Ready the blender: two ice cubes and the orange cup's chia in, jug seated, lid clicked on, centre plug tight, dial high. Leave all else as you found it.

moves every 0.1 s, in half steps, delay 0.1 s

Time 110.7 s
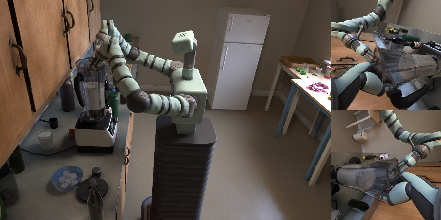C529 R409617576445582486524500403000t512536603i517547604m501548605e454627650 L417617542444582487523501403000t513466604i518457605m502455605e481618475

hold
hold
hold
hold
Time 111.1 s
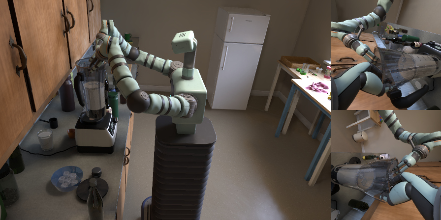C529 R409617576445582486524500403000t512536603i517547604m501548605e454627650 L417617542444582487523501403000t513466604i518457605m502455605e481618475

Rt501532479m504485491
hold
hold
hold
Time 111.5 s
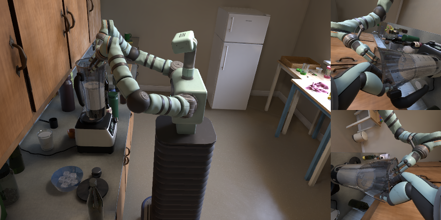C529 R409617576445582486524500403000t512536603i517547604m501548604e454627650 L417617542444582487523501403000t513466604i518457605m502455605e481618475

hold
hold
hold
hold
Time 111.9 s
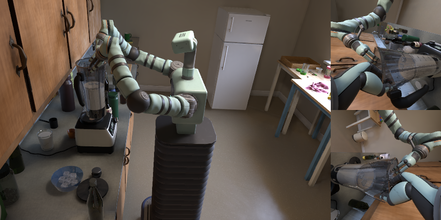C529 R409617576445582486524500403000t512536603i517547604m501548604e454627650 L417617542444582487523501403000t513466604i518457605m502455605e481618475

hold
Lt504464477m502515491
hold
hold
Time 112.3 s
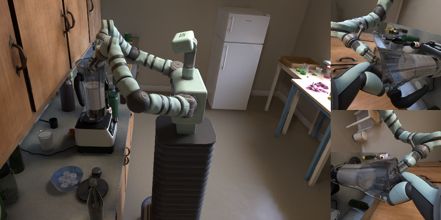C529 R409617576445582486524500403000t512536603i517547604m501548604e454627650 L417617542444582487523501403000t513466604i518457605m503455605e481618475

hold
hold
hold
hold
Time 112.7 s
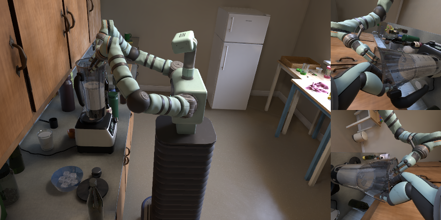C529 R409617576445582486524500403000t512536603i517547604m501548604e454627650 L417617542444582487523501403000t513466604i518457605m504455605e481618475

hold
hold
hold
hold
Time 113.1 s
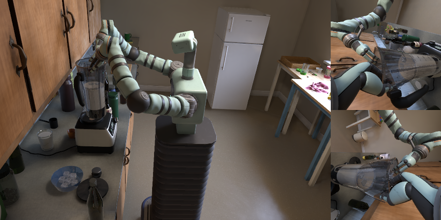C529 R409617576445582486524500403000t512536603i517547604m501548604e454627650 L417617542444582487523501403000t513466604i518457605m504455605e481618475

hold
hold
hold
hold
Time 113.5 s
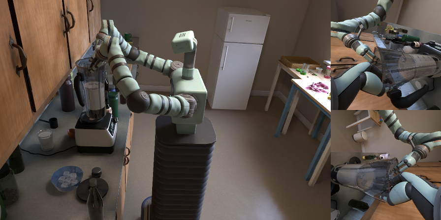C529 R409617576445582486524500403000t512536603i517547604m501548604e454627650 L417617542444582487523501403000t513466604i518457605m504455605e481618475

hold
hold
hold
hold
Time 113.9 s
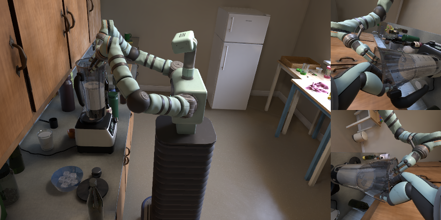C529 R409617576445582486524500403000t512536603i517547604m501548604e454627650 L417617542444582487523501403000t513466604i518457605m504455605e481618475

hold
hold
hold
Rt500532479i499477487m503484490
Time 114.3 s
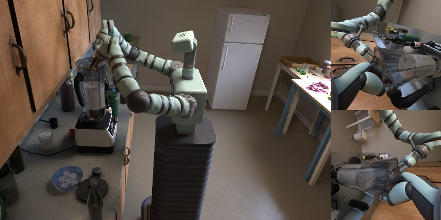C529 R409617576445582486524500403000t512536603i517547604m501548604e454627650 L417617542444582487523501403000t513466604i518457605m504455605e481618475

hold
Rm502485492
Rm500488494
Rm499489495
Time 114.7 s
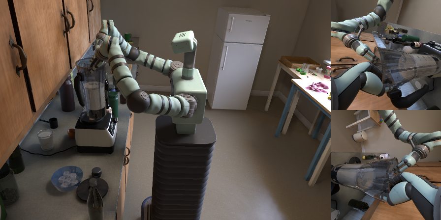C529 R409617576445582486524500403000t512536603i517547604m505546604e454627650 L417617542444582487523501403000t513466604i518457605m504455605e481618475

hold
R507492504m501488493 Lt505464476
Rm502486492
Rm501487493
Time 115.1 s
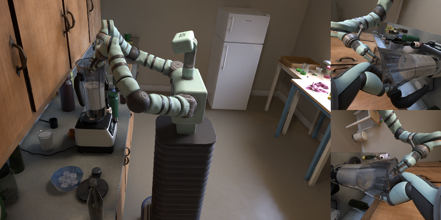C529 R409617576445582486524500403000t512536603i517547604m505546604e454628650 L417617542444582487523501403000t513466604i518457605m504455605e481618475

Rm498492496
hold
hold
Rt501532479m499490495
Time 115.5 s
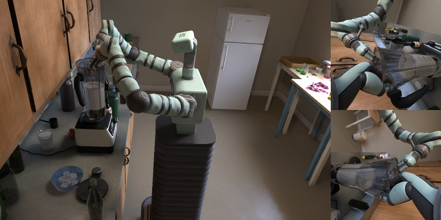C529 R409617576445582486524500403000t512536603i517547604m505546604e454627650 L417617542444582487523501403000t513466604i518457605m504455605e481618475

hold
hold
hold
hold
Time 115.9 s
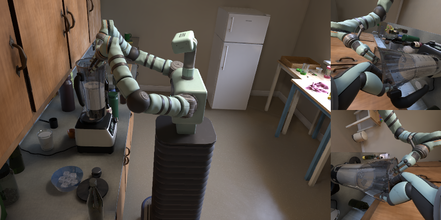C529 R409617576445582486524500403000t512536603i517547604m506546604e454627650 L417617542444582487523501403000t513466604i518457605m504455605e481618475

hold
hold
hold
hold
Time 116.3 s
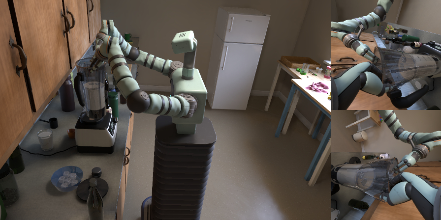C529 R409617576445582486524500403000t512536603i517547604m506546604e454627650 L417617542444582487523501403000t513466604i518457605m504455605e481618475

hold
hold
Rt502532479m498491496
hold
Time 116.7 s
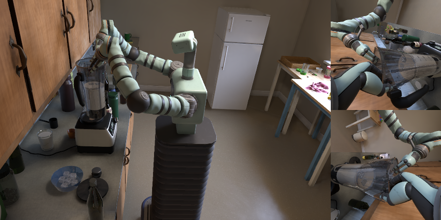C529 R409617576445582486524500403000t512536603i517547604m506546604e454627650 L417617542444582487523501403000t513466604i518457605m504455605e481618475

hold
Rm499489495
hold
hold
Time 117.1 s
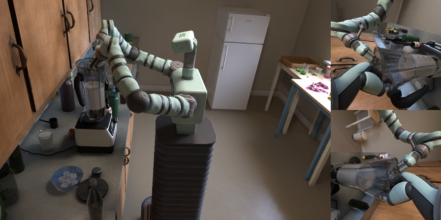C529 R409617576445582486524500403000t512536603i517547604m503547605e454627650 L417617542444582487523501403000t513466604i518457605m504455605e481618475

Rm501488494
hold
Rm502487493 Lt506464477
hold
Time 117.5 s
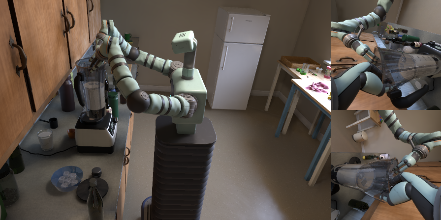C529 R409617576445582486524500403000t512536603i517547604m500547605e454627650 L417617542444582487523501403000t513466604i518457605m504455605e481618475

Rm504486492
hold
hold
Rm498491496
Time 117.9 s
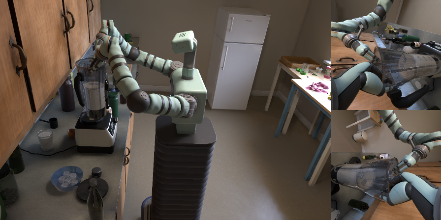C529 R409617576445582486524500403000t513536603i518547604m507546604e454627650 L417617542444582487523501403000t513466604i518457605m504455605e481618475

hold
hold
Rm499489495
hold
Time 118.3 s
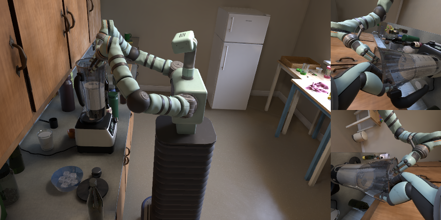C529 R409617576445582486524500403000t513536603i517547604m504547605e454627650 L417617542444582487523501403000t513466604i518457605m504455605e481618475

Rm501488494
Rm502487493
hold
hold
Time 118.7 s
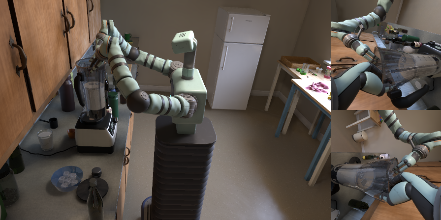C529 R409617576445582486524500403000t512536603i517547604m502547605e454627650 L417617542444582487523501403000t513466604i518457605m504455605e481618475

hold
Rm504486492
hold
hold
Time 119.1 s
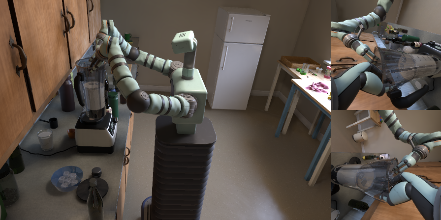C529 R409617576445582486524500403000t512536603i517546604m500547605e454627650 L417617542444582487523501403000t513466604i518457605m504455605e481618475

hold
hold
hold
hold
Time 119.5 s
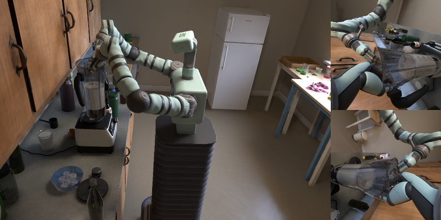C529 R409617576445582486524500403000t512536603i517546604m500547605e454627650 L417617542444582487523501403000t513466604i518457605m504455605e481618475

hold
Rm504485491
hold
hold
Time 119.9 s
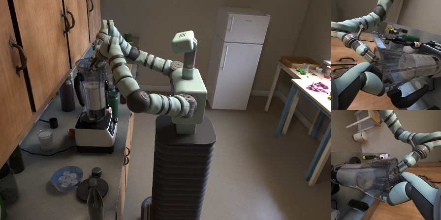C529 R409617576445582486524500403000t513536603i517546604m502547605e454627650 L417617542444582487523501403000t513466604i518457605m504455605e481618475

Rm502486492
hold
Rt501532479m501488493
Rm499490495
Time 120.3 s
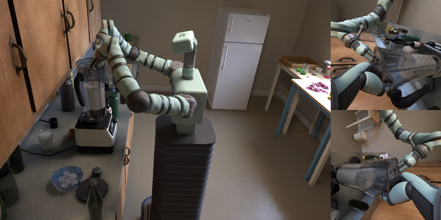C529 R409617576445582486524500403000t513536603i517547604m506546604e454627650 L417617542444582487523501403000t513466604i518457605m504455605e481618475

Rm498492496
hold
Rm498491495
hold
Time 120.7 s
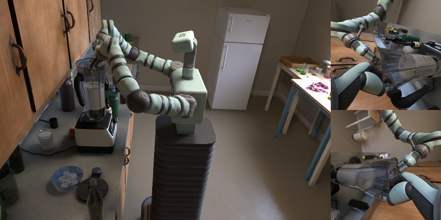C529 R409617576445582486524500403000t513536603i517547604m505546604e454627650 L417617542444582487523501403000t513466604i518457605m504455605e481618475

Rm500489494
hold
hold
Rm498491496
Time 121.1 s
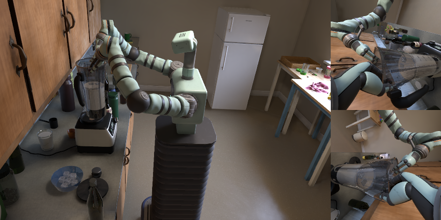C529 R409617576445582486524500403000t513536603i517547604m506546604e454627650 L417617542444582487523501403000t513466604i518457605m504455605e481618475

hold
hold
Rm500489494
hold
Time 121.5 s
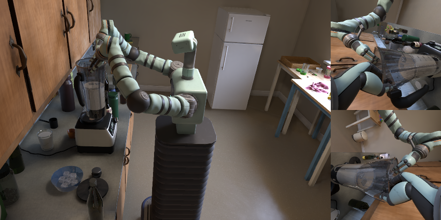C529 R409617576445582486524500403000t513536603i517547604m504547605e454627650 L417617542444582487523501403000t513466604i518457605m504455605e481618475

hold
Rt502532479m498490495
hold
hold
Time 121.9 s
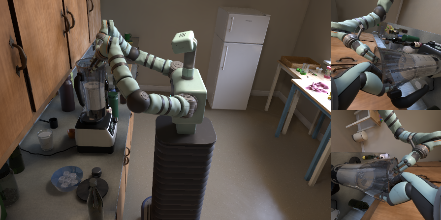C529 R409617576445582486524500403000t513536603i517547604m505546604e454627650 L417617542444582487523501403000t513466604i518457605m504455605e481618475

hold
hold
hold
hold
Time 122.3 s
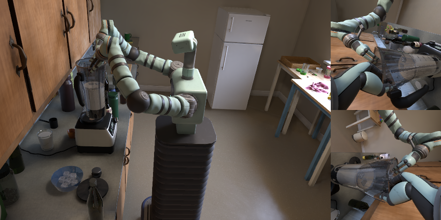C529 R409617576445582486524500403000t513536603i517547604m503547605e454627650 L417617542444582487523501403000t513466604i518457605m504455605e481618475

hold
hold
hold
hold
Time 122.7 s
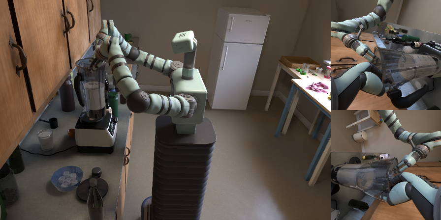C529 R409617576445582486524500403000t513536603i517547604m503547605e454627650 L417617542444582487523501403000t513466604i518457605m504455605e481618475

hold
hold
hold
hold
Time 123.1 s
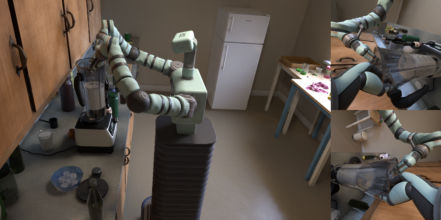C529 R409617576445582486524500403000t513536603i517547604m503547605e454627650 L417617542444582487523501403000t513466604i518457605m504455605e481618475

Li497525485
hold
hold
hold
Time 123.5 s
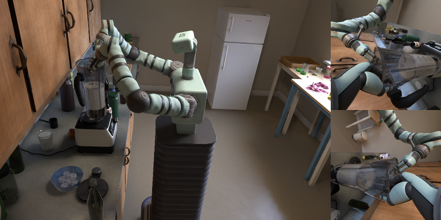C529 R409617576445582486524500403000t513536603i517547604m503547605e454627650 L417617542444582487523501403000t514466604i518457605m504455605e481618475

hold
hold
hold
hold
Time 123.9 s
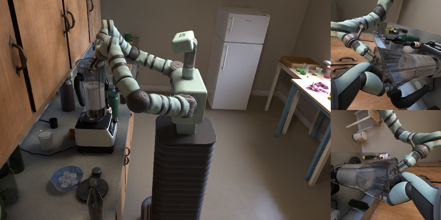C529 R409617576445582486524500403000t513536603i517547604m503547605e454627650 L417617542444582487523501403000t514466604i518457605m504455605e481618475

hold
hold
hold
hold
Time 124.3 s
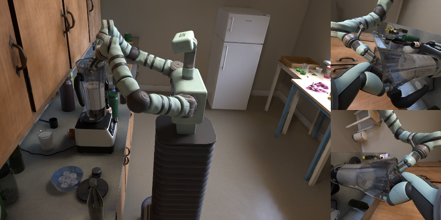C529 R409617576445582486524500403000t513536603i517547604m503547605e454627650 L417617542444582487523501403000t514466604i518457605m504455605e481618475

hold
hold
hold
hold
